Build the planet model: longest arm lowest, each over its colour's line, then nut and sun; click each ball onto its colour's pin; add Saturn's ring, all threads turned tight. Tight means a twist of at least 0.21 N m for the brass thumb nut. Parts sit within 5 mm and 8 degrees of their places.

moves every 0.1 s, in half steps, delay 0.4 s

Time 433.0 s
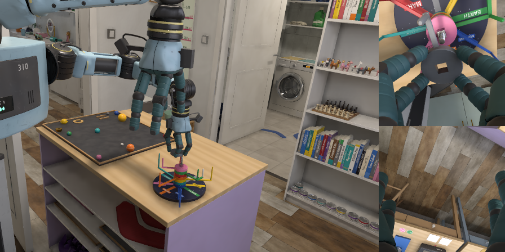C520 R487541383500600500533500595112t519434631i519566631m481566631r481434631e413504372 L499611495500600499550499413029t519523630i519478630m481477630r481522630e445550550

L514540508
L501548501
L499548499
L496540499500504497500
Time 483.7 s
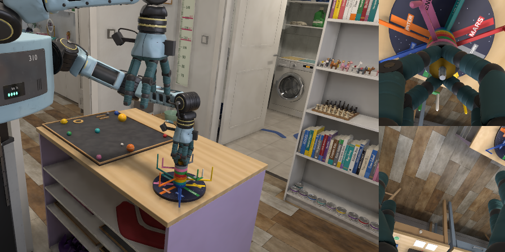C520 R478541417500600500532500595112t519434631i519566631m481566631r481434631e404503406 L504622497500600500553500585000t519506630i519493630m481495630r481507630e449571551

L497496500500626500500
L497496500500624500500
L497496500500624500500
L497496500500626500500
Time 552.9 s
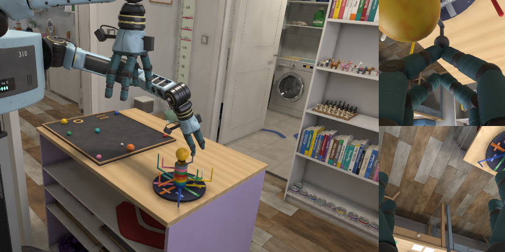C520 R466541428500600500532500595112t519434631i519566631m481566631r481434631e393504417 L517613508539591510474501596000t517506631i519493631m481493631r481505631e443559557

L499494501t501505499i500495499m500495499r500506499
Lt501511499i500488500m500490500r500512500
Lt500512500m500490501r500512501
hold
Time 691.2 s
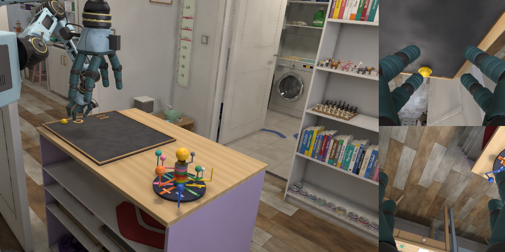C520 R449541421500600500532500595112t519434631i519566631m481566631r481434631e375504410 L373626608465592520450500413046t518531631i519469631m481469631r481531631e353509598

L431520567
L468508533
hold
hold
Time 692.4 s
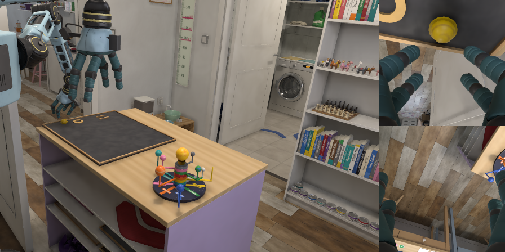C520 R449541421500600500532500595112t519434631i519566631m481566631r481434631e375504410 L348634634465591521450500413046t518531631i519469631m481469631r481531631e350513600

L497516497
L496506499500500500500
hold
L499500499
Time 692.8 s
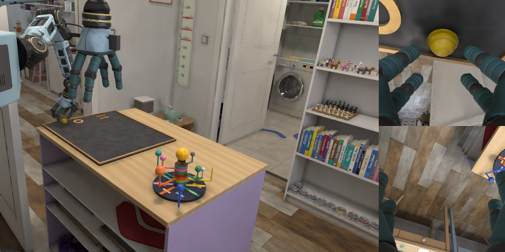C520 R449541422500600500532500595112t519434631i519566631m481566631r481434631e375504410 L348642634465591520450500413046t518531631i519469631m481469631r481531631e354519603

hold
Lt500494500i500506500m500505500r500494500
Lt500488500i500512500m500511500r500488500
Lt500488500i500512500m500511500r500488500
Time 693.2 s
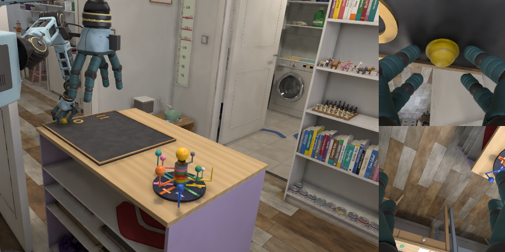C520 R449541421500600500532500595112t519434631i519566631m481566631r481434631e375504410 L348643634465591520450500413046t518531631i519469631m481469631r481531631e355519603

Lt500488500i500512500m500511500r500488500
Lt500498499i500504499m500501500r500498499
Lt500496498i500510497m500503499r500496498
Lt500493496i500515494m500506497r500493496
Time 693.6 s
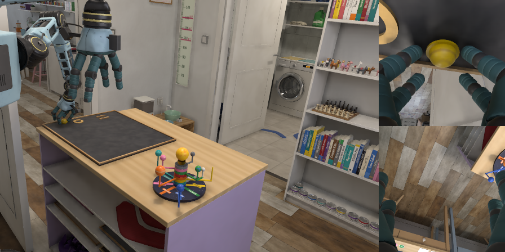C520 R449541421500600500532500595112t519434631i519566631m481566631r481434631e375504410 L348643634465591520450500413033t518524631i519475631m481475631r481525631e355519603

Lt500491497i500515495m500508497r500492497
Lt500489497i500516495m500508497r500492497
hold
L499492499r500497499
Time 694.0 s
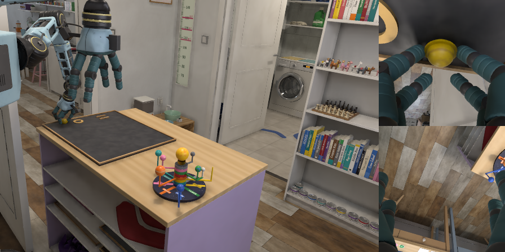C520 R449541421500600500532500595112t519434631i519566631m481566631r481434631e375504410 L348643634465591520450500413031t518523631i519476632m481481630r481518630e355519603

L499458499m500501500r500499500
L497426500e463444472
L496434499
L496464499
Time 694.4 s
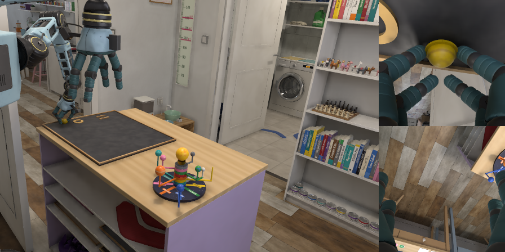C520 R449541421500600500532500595112t519434631i519566631m481566631r481434631e375504410 L348643634465591520450500413030t518522631i519476631m481489627r481509627e355519603

hold
hold
hold
hold
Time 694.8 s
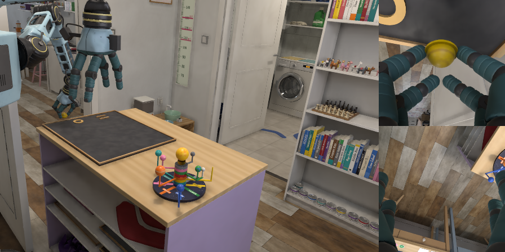C520 R449541421500600500532500595112t519434631i519566631m481566631r481434631e375504410 L348633634465591521450501413030t518522631i519476631m481490627r481509627e350511599

L497498497
hold
hold
B502499500
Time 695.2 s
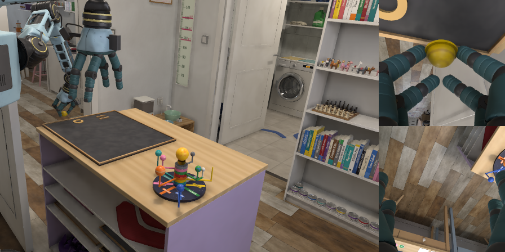C520 R449541422500600500532500595112t519434631i519566631m481566631r481434631e375504410 L348632634465591520450500413030t518522631i519476631m481490627r481509627e350511599

B509496500
B518491500
B528487500
B536483500
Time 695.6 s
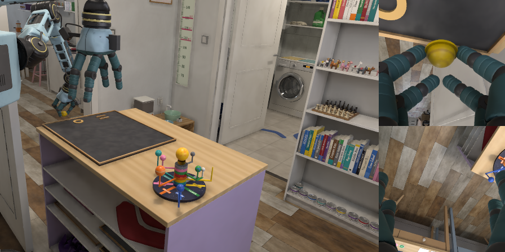C520 R449541421500600500532500595112t519434631i519566631m481566631r481434631e375504410 L348632634465591520450500413030t518522631i519476631m481490627r481509627e350511599

B543479500
B549476500
B554475500
B557473500
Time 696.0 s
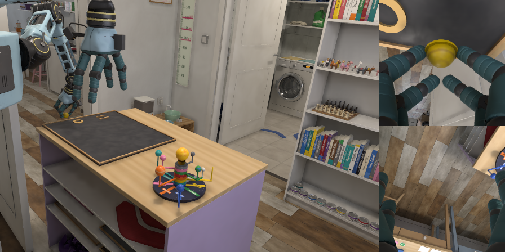C520 R457541413500600500532500595112t519434631i519566631m481566631r481434631e384504401 L356632625465592520450500413030t518522631i519476631m481490627r481509627e359511590

B558472500
B558473500
B556474500
B552475500
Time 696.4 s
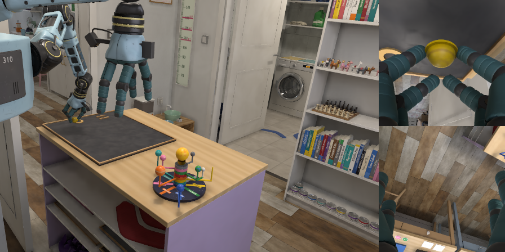C520 R473541397500600500532500595112t519434631i519566631m481566631r481434631e403504384 L373632610465591520450500413030t518522631i519476631m481490627r481509627e377511572

B547477500
B541481500
B533485500
B524488500
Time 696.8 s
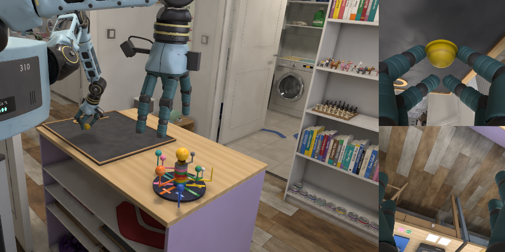C520 R494542378500600500532500595112t519434631i519566631m481566631r481434631e422504365 L393632590465591520450500413030t518522631i519476631m481490627r481509627e397511554

B515492500
B507497500
hold
hold
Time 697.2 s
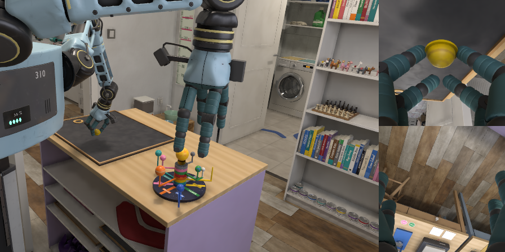C520 R508542364499600500532500595112t519434631i519566631m481566631r481434631e434504353 L407632577465591520450500413030t518522631i519476631m481490627r481509627e409511542

hold
hold
hold
hold
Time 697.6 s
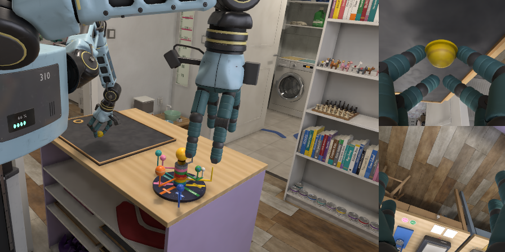C520 R509541363500600500532500595112t519434631i519566631m481566631r481434631e435504352 L408632576465591520450500413030t518522631i519476631m481490627r481509627e410511541

hold
hold
L544490487503480491500
R497500497 L593478473505458483500
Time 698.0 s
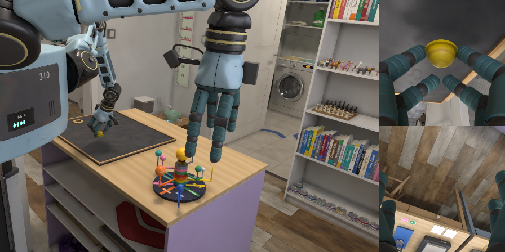C520 R509541363500600500532500595112t519434631i519566631m481566631r481434631e436504352 L408632575465591520450500413030t518522631i519476631m481490627r481509627e410511541

L624470462507444476500e497496497
L631466458505438474500e497502500
L628464455504438476500e500506503
L627464453503436477500
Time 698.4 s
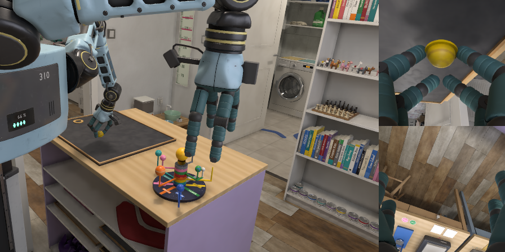C520 R509541363500600500532500595112t519434631i519566631m481566631r481434631e436504352 L413631574466592519456502410030t518522631i519476631m481490627r481509627e410511540

L625464449501436479500
L625462446500434480500
L624462442498432482500
L622462441497432483500
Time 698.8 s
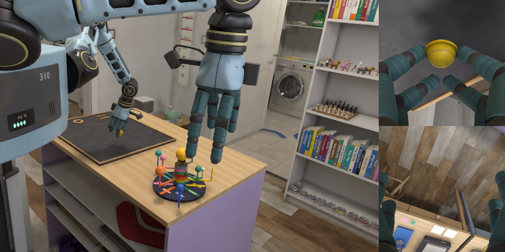C520 R509541363500600500532500595112t519434631i519566631m481566631r481434631e436504352 L437625567474596511494509401030t518522631i519476631m481490627r481509627e411511541

L619464435496430484500e530522512
L618464431493430485500
L617466429491430486500
L615468425490430487500
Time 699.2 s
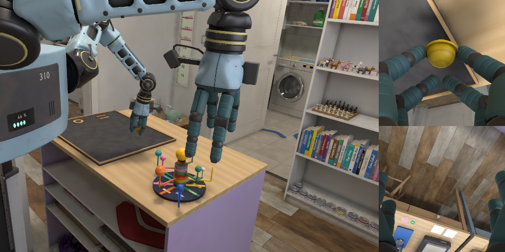C520 R509541363500600500532500595112t519434631i519566631m481566631r481434631e435504352 L460619557483598502536508407030t518522631i519476631m481490627r481509627e416512542

L612474420487428490500
L611478415486426492500
L608482413484426493500
L605486410483426495500
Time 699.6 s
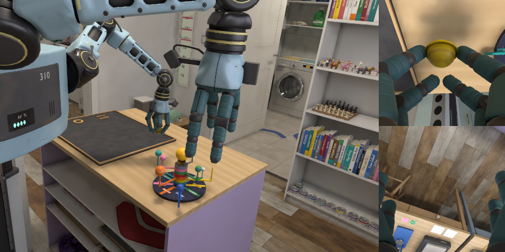C520 R509541363500600500532500595112t519434631i519566631m481566631r481434631e435504352 L484612543493599491576499435030t518522631i519476631m481490627r481509627e422517544

L601494406480428497500
L599502401479428499500
L596510399477428500500
L594518396476428502500
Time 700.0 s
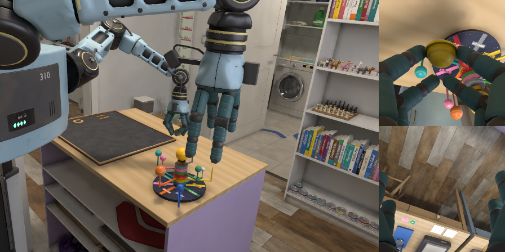C520 R509541363500600500532500595112t519434631i519566631m481566631r481434631e435504352 L505608527504598481597492476030t518522631i519476631m481490627r481509627e432524545

L588528393475430503500
L579532399475436503500
L553524429482456502500
L525512463
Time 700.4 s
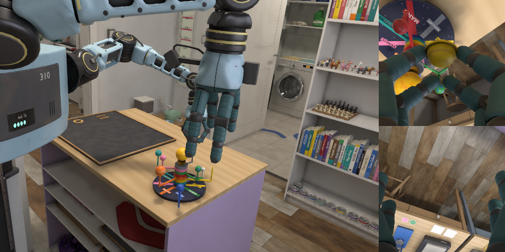C520 R509541363500600500532500595112t519434631i519566631m481566631r481434631e435504352 L521609511512595473598493516030t518522631i519476631m481490627r481509627e444539544

hold
hold
hold
hold
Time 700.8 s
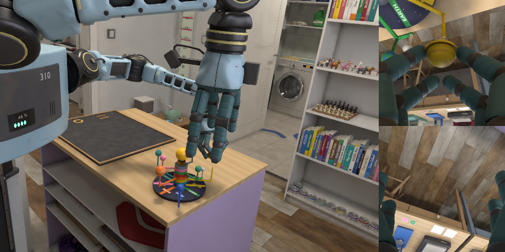C520 R510541363500600500532500595112t519434631i519566631m481566631r481434631e435504352 L534614495519592465587500549030t518522631i519476631m481490627r481509627e451552540

hold
L500518500
L500538500
L500546500
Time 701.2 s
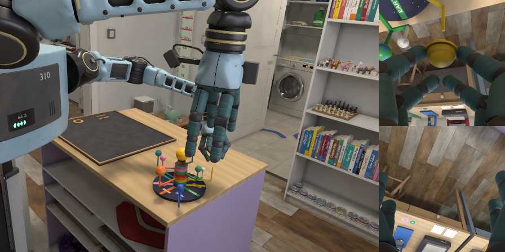C520 R509541363500600500532500595112t519434631i519566631m481566631r481434631e435504352 L534614495521591465586500550030t518522631i519476631m481490627r481509627e451552540

L497538500
L497522500
hold
hold
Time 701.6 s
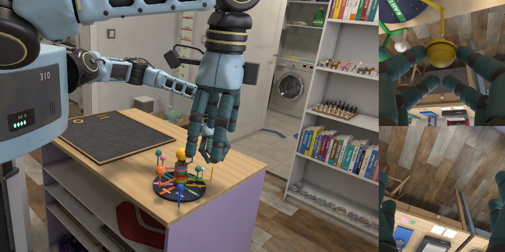C520 R509541363500600500532500595112t519434631i519566631m481566631r481434631e435504352 L535619495520591465587500550030t518522631i519476631m481490627r481509627e452555539

hold
hold
Lt500493498i500512496
Lt500498500i500504499
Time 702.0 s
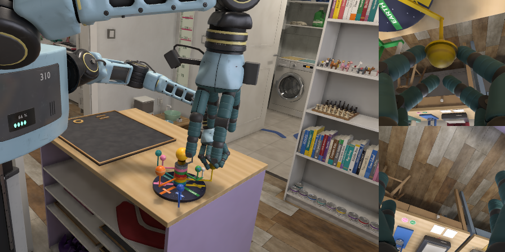C520 R509541363500600500532500595112t519434631i519566631m481566631r481434631e435504352 L535623495521591465586500550030t518522631i519476631m481490627r481509627e452556539

Lt500501500i500499500m500499500r500501500
Lt500503500i500497500m500497500r500503500
Lt500505500i500495500m500494501r500506501
Lt500506500i500494500m500487503r500514503
Lt500503500i500498500m500487503r500514503
Lm500489503r500512503
L496494499t500499500i500502500m500493501r500508501
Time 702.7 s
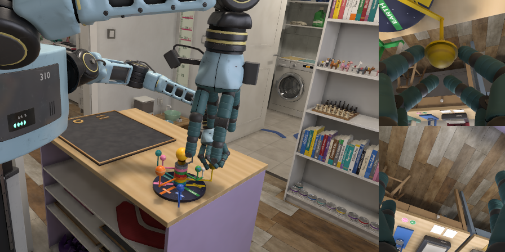C520 R509541363500600500532500595112t519434631i519566631m481566631r481434631e435504352 L535623495521591465586500550036t518526631i519473631m481487628r481511627e452556539

L496472499r500505501
L496452499t500495500i500505500m500504500r500496500
L497456497t500495500i500505500m500504500r500496500
L499472499t500495500i500505500m500504500
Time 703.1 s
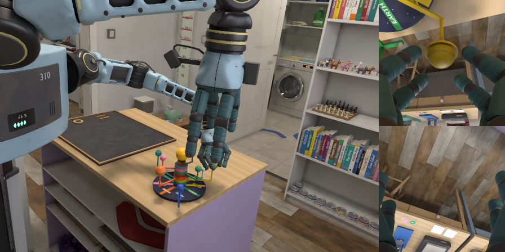C520 R509541363500600500532500595112t519434631i519566631m481566631r481434631e435504352 L535623495521591465586500550041t518529631i519471631m481475631r481525631e452556539

Lt500495500i500505500m500504500r500496500
Lt500495500i500505500m500504500r500496500
Lt500495500i500505500m500504500r500496500
Lt500495500i500505500m500504500r500496500
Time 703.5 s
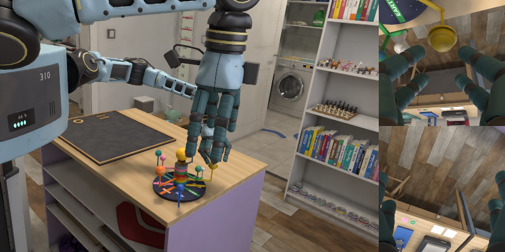C520 R509541363500600500532500595112t519434631i519566631m481566631r481434631e435504352 L534616495521591465586500550032t518524631i519476631m481477631r481523631e452553540

Lt500495500i500505500m500504500r500496500
Lt500495500i500505500m500504500r500496500
Lt500495500i500505500m500504500r500496500
Lt500495500i500505500m500504500r500496500
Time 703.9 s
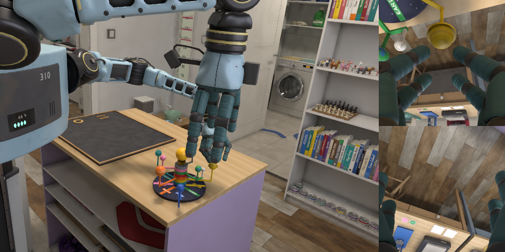C520 R509541363500600500532500595112t519434631i519566631m481566631r481434631e435504352 L535616495521591465586500550020t518518631i519481631m481481631r481519631e452553540

Lt500495500i500505500m500504500r500496500
Lt500495500i500505500m500504500r500496500
Lt500495500i500505500m500504500r500496500
Lt500496500i500505500m500504500r500496500
